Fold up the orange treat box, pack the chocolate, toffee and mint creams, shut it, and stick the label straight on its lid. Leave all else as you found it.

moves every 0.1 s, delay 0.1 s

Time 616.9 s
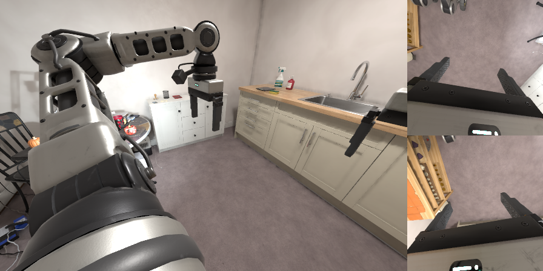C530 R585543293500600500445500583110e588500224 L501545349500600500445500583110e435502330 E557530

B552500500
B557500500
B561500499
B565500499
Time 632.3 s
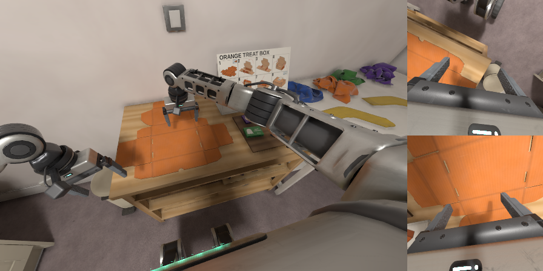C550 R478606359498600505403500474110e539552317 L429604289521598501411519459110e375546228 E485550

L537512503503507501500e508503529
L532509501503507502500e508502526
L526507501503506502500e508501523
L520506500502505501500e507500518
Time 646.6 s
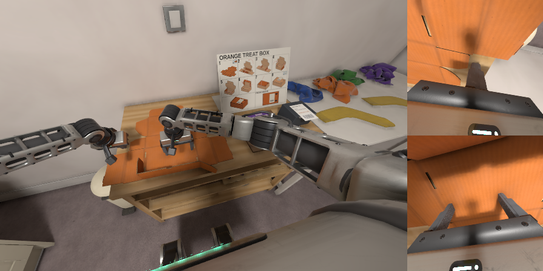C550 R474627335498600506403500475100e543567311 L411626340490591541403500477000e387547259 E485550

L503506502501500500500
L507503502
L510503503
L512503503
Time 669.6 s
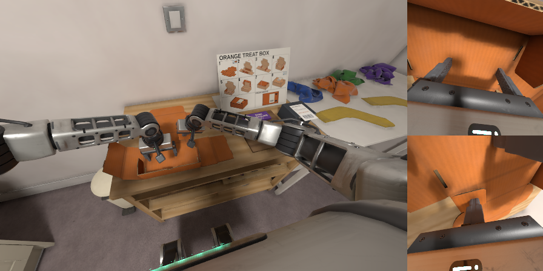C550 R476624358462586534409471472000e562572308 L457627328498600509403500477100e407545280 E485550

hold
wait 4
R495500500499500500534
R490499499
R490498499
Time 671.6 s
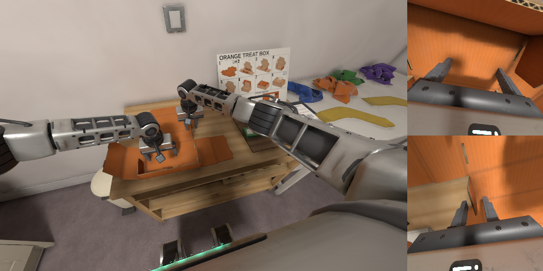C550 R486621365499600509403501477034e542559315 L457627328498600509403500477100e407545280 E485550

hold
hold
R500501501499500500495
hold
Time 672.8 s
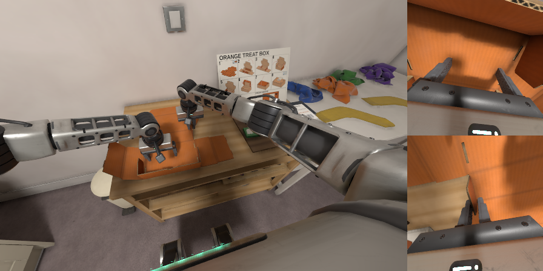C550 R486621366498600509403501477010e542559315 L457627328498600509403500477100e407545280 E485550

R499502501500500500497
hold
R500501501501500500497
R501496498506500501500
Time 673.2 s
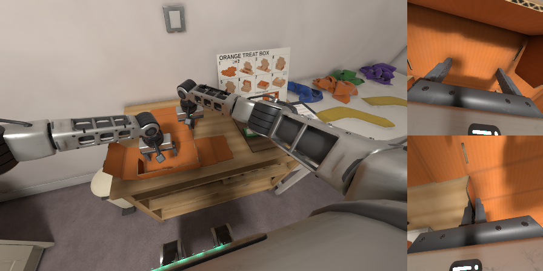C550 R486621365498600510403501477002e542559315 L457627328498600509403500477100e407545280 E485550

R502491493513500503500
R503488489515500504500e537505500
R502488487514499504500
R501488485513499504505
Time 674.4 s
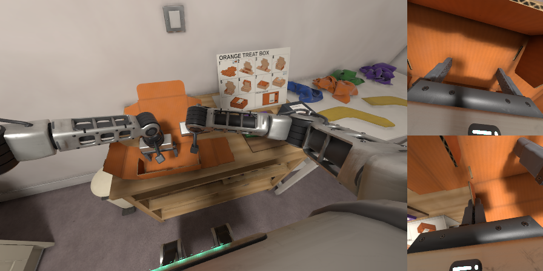C550 R491614350490586549402500479003e567566311 L457627327498600508402500480100e407545280 E485550

R500515478
R499513484
hold
hold
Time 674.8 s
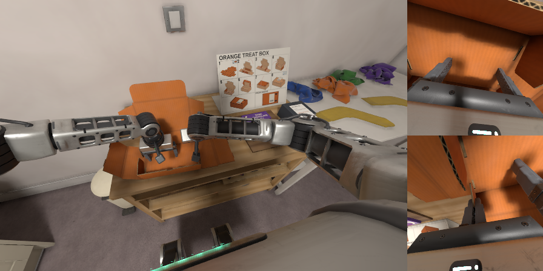C550 R492616344490587549402500479003e569568310 L457627328498600508402500480100e407545280 E485550

hold
R499510495497500499490
R501512495497501499500
R501514494496501499500
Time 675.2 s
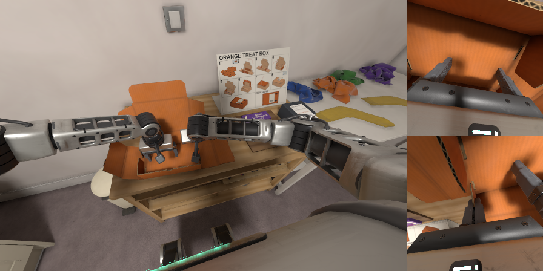C550 R492616344490586550402500480002e569568310 L457627328498600509402500480100e407545281 E485550

R501516493
R501519492e500502499
R502520492
hold
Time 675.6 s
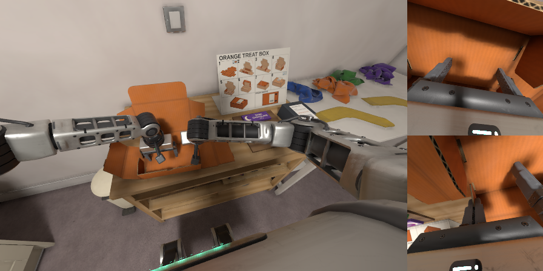C550 R492617343490585551402500481003e569569310 L457627328498600509402500480100e407545281 E485550

R501518495
R501517496
hold
hold
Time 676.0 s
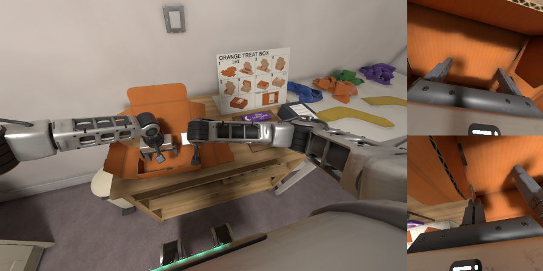C550 R492618342490586551402500481002e569569310 L457627328498600509402500480100e407545281 E485550

L498505500500498500477
L499495498500499500500
L500479491502499500500e489485496
L501463485505500500500e484476494
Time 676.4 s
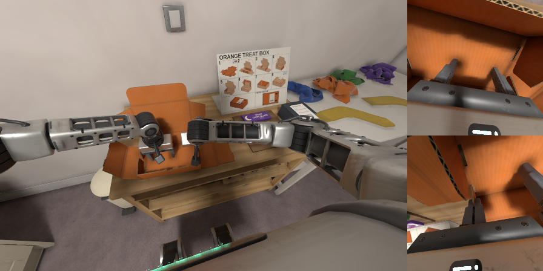C550 R492618341491586550402500481002e569569309 L457625326498600509402500480077e407544280 E485550

L500457478506500501500
L500459472506500502500
L503470462507500502500
L506484453507500501500
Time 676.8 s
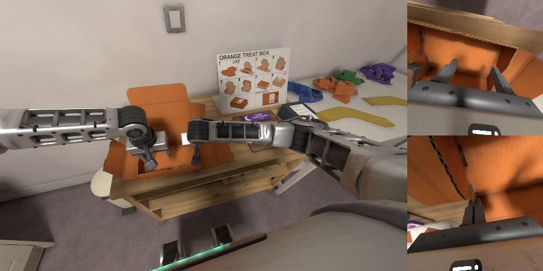C550 R492618342491586550402500481002e569569309 L458606312496598521402500481077e397533274 E485550

L506499451506500501500e494501493
L506510457505499502500
L503521476504500501500
L498527495503500500500
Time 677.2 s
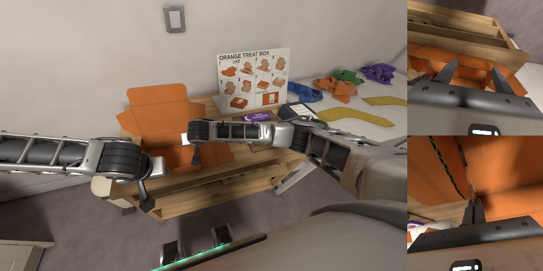C550 R492618342491586550402500481002e569569309 L461609295494595529402500480077e395536272 E485550

L494519507
L492507513
L491501516
L489501514
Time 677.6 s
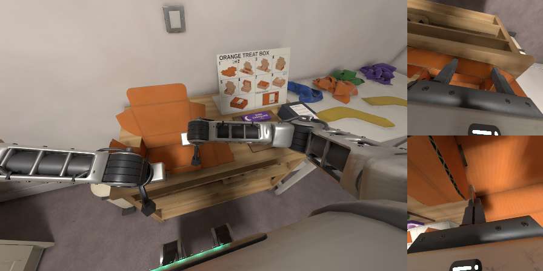C550 R492618342491586550402500481002e569569309 L458614299494595531402500480077e394538271 E485550

L483500507500501498500e484492485
L474500499501501494500e473491469
L463500488503501490500e461491445
L454499481505502488500
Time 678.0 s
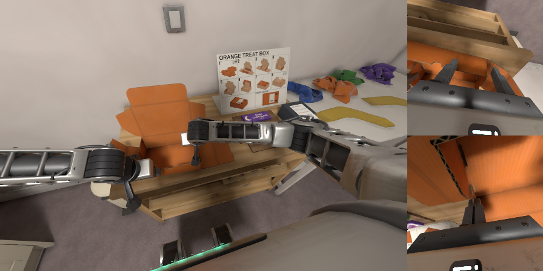C550 R492618341491586550402500481002e569569309 L447613298502594533402509481077e383535257 E485550

L449499482507503487500
L446501487507502487500
L446503494506501489500
L448503499506502490500
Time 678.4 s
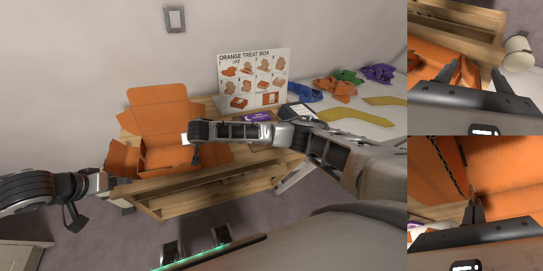C550 R492618342491586550402500481002e569569309 L424613292521589542405529486077e372532220 E485550

L453502502506502490500
L458502505505501491500
L462503509504501492500
L467504522504502492500
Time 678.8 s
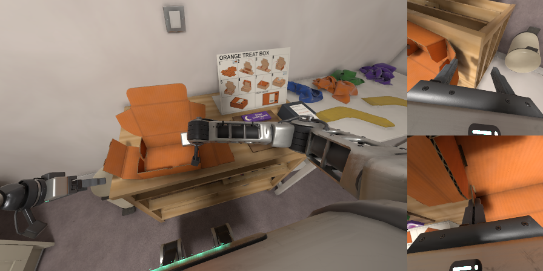C550 R492618342491586550402500481002e569569309 L407614293532582547409541490077e373531209 E485550

L474505539503503492500
L486505549502502492500
L497503551502502492500
L510502540502502493500
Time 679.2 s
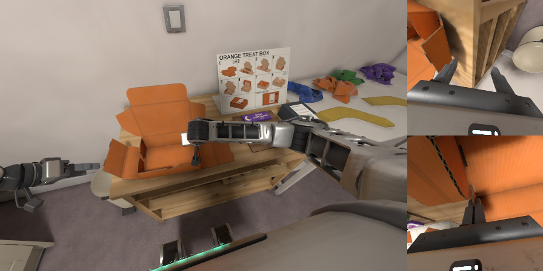C550 R492618342491586550402500481002e569569309 L398615309543575550415552495077e372533220 E485550

L523501527502501493500
L530500516501501494500
L532499510501501495500
L533498508501501495500
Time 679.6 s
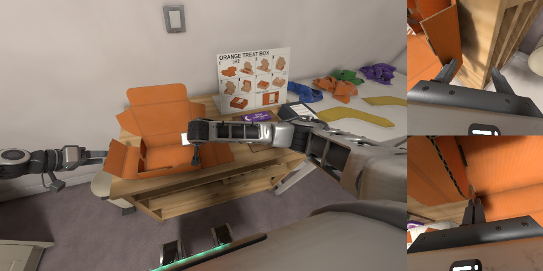C550 R492618342491586550402500481002e569569309 L409615321552569551421561499077e374538233 E485550

L534498508501501495500
L534497508
L533496507
L532496507
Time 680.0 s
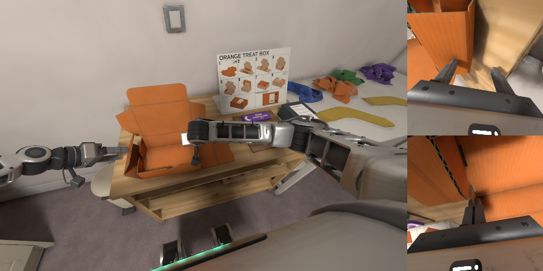C550 R492618342491586550402500481002e569569309 L424613324556566551424565500077e375538238 E485550

L530497507
L527498506
L524499506e506490520
L521498505500501499500e506491518
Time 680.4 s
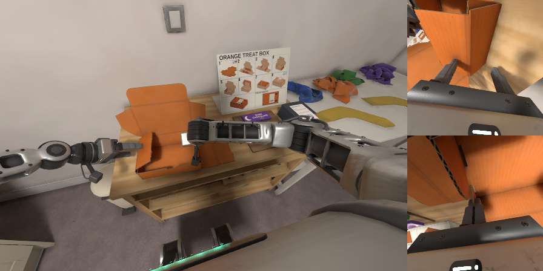C550 R492618342491586550402500481002e569569309 L436611326555566551424565500077e377535245 E485550

L517494505500501498500e504494511
L510496504
L503499502
hold
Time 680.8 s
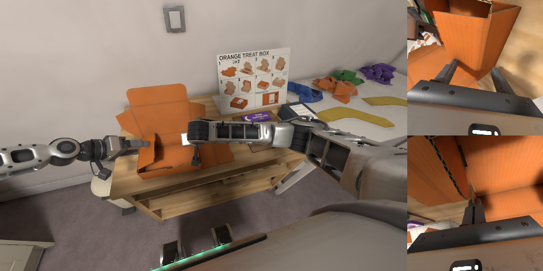C550 R492618342491586550402500481002e569569309 L441609327557565551425566501077e378533249 E485550

hold
L499502501500500500500
hold
R501515498496499499500 L500502501500500500475
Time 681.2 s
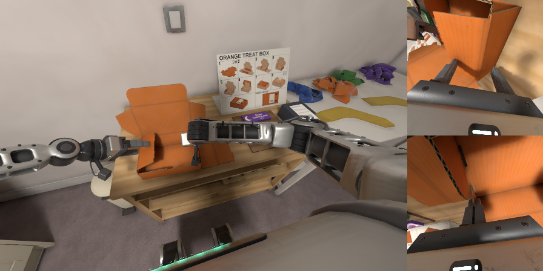C550 R492618342491586550402500481002e569569309 L441609327557564551425566501077e378533248 E485550

R501516497498499500500
R501516497500499500500 L499501502
Le499504497
Le498510493
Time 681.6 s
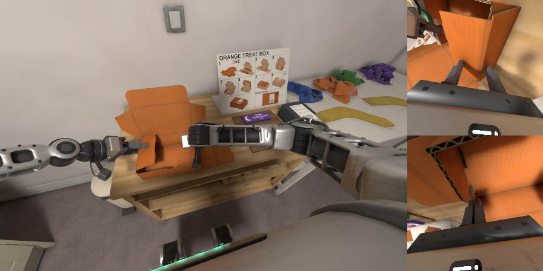C550 R492619341490584554402500481002e570570308 L441609327557564551425566501052e378534248 E485550

Le498512492
L500502501e499512493
Le499513492
Le500514493
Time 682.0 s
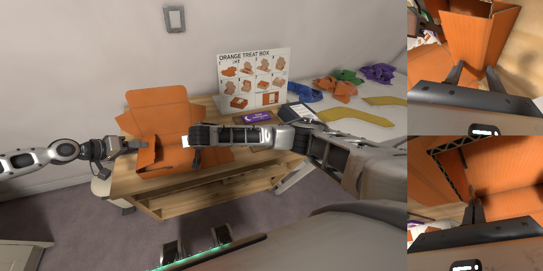C550 R492619341490584554402500481002e570570308 L441609327557564551425566501052e377540244 E485550

Le500515492
Le501516492
Le502518492
Le502517492
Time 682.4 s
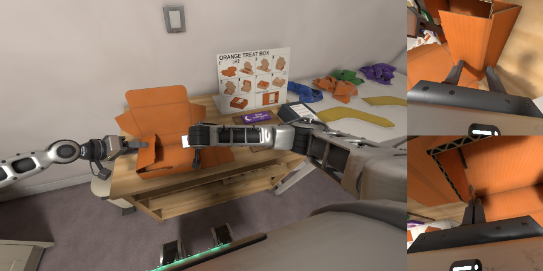C550 R492619341490584554402500481002e570570308 L441609327557564551425566501052e378547240 E485550

Le503517492
Le503516492
Le505519493
R501515499496499499500 L501503501498499505500e504514497
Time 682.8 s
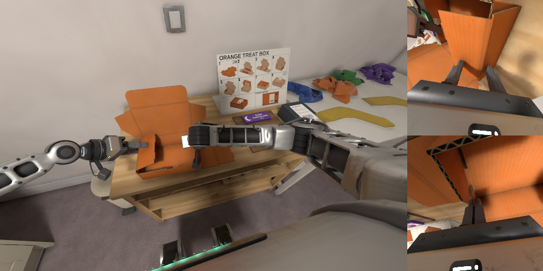C550 R492619341490584554402500481002e570570308 L441609327557564551425566501052e379554237 E485550

R501515498499499499500 L503505500496497512500
R501516498499499499500 L504506499496497517500
R501515499497499499500 L503507499495496518500
L502507500495496518500
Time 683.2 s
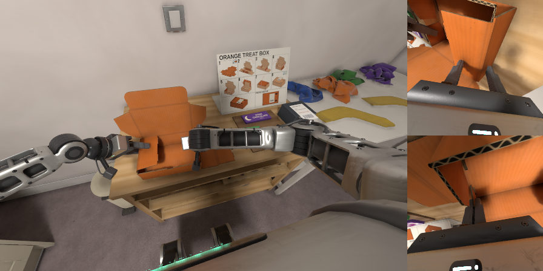C550 R492619341489582557402500481002e570570308 L442611326539578549413548493052e380554241 E485550

L503508500495496519500
L502510500496496519500
L501511500496496518500
L498512500496496517500
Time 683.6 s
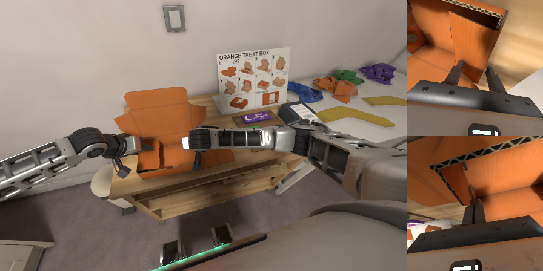C550 R492619341489582557402500481002e570570308 L442614326513588546404522485052e385557250 E485550

L496513500498496516500
L493515499501497514500
L491515498504498511500
L493512499504499507500
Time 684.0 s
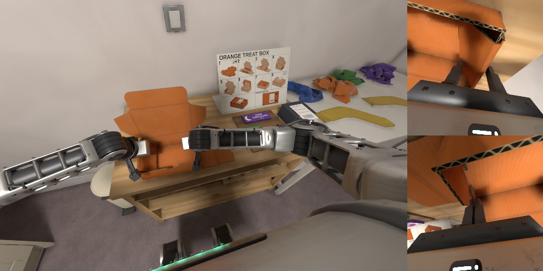C550 R492619341489581557402500481002e570570308 L440618325493587548402503480052e389560254 E485550

hold
hold
L498503501499500500460
L498503500499500500460
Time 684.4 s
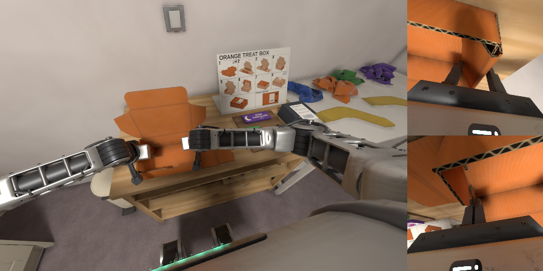C550 R492619341489581557402500481002e570570308 L439620325491586550402501480037e389561253 E485550

L497503500499499501463
L498503500
L498503500
R501514498
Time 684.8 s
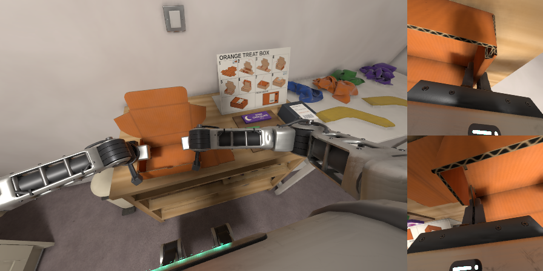C550 R492619341489581557402500481002e570570308 L438620325489587549402500479009e389561253 E485550

hold
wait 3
L499504500500500500508
L499506500
L499509500
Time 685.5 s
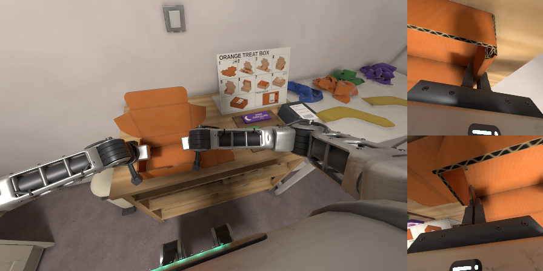C550 R492619341489581557402500481002e570570308 L438620325489586549402500479009e389561253 E485550

L499512500
L499516500499501500508
L500520500
L499518500499500500500
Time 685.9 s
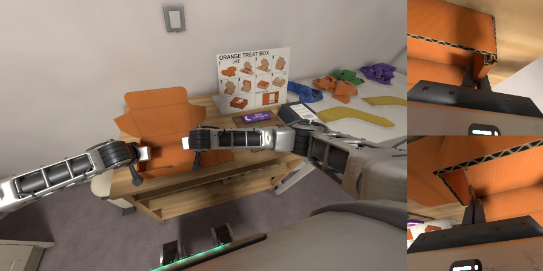C550 R492619341489581557402500481002e570571308 L438622325489586550402500479010e389562253 E485550

L500516500
L500515500
L499515500
L499517500
